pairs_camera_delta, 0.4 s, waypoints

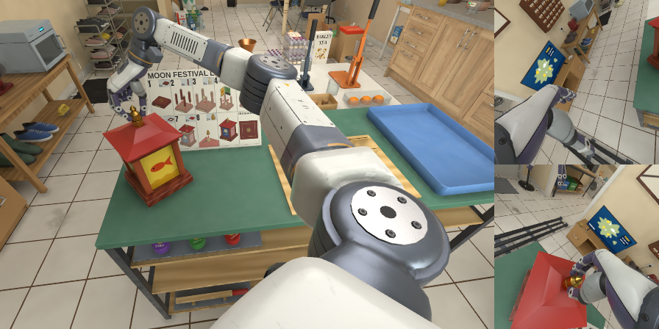R -308 -140 653, 0 72 69, -91 29 -30, 20, tips 15 28 125, 24 63 126, 6 63 126, -9 40 66, -21 39 60. L -472 118 383, 0 72 69, 81 40 -42, 96, tips 15 12 123, 21 -106 124, 4 -106 125, -13 -107 122, -28 -104 102. Base. Head -54 44. Camera 624, 0 -72 -69

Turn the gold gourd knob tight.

R: position x=+2 y=+0 z=+1 rotation rx=+0.4 ry=+27.0 rz=+25.4 grip=-16 thumb thumb_x=+1 thumb_y=+12 thumb_z=-4 index index_x=-2 index_y=-2 index_z=-2 middle middle_x=+0 middle_y=-3 middle_z=-3 ring ring_x=+0 ring_y=+0 ring_z=-4 little little_x=+1 little_y=+1 little_z=-4 | L: position x=+1 y=-1 z=-1 | base forward=+0 left=+0 turn_left=+0.1
